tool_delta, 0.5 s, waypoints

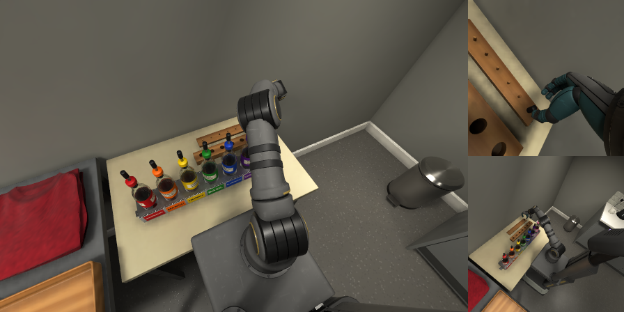R 78 654 674, 0 100 -1, -59 1 81, 35, tips 13 15 104, 18 63 105, 4 63 105. Base. Camera 734, 0 83 56, 100 0 0

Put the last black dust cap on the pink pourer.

R494506518499499502501t499500500m500499500 B500500500
